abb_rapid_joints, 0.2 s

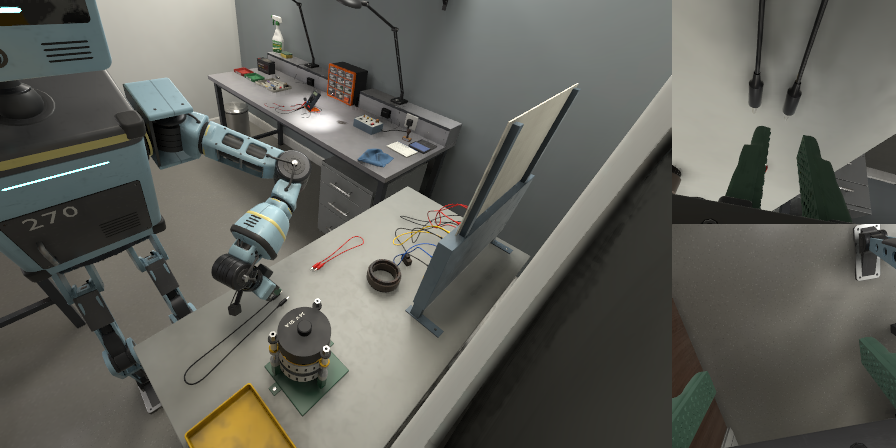R joints 85 108 -147 130 -164 32 -118, 31 -448 717, -1 2 -100, 0 100 2, 110. L joints 94 43 -104 110 61 -103 170, 398 310 807, -6 55 -84, -99 -12 -1, 22. Torso joints 447. Base. Camera 882 12 1563, -50 56 -66, 69 72 9
T_ROB_R: MoveAbsJ [84.7,107.7,-146.6,129.7,-164.3,31.6,-118.3], vmax, fine, tool0;
T_ROB_R: g_MoveTo 110.0;
T_ROB_L: MoveAbsJ [93.9,43.4,-104.5,110.0,61.0,-102.9,169.5], vmax, fine, tool0;
T_ROB_L: g_MoveTo 22.4;
Set_torso [447.2];
Set_base [0.0,0.0,0.0];

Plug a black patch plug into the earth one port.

T_ROB_L: MoveAbsJ [92.1,42.8,-104.8,108.1,60.2,-101.6,170.6], vmax, fine, tool0;
Set_base [0.0,-0.1,0.0];
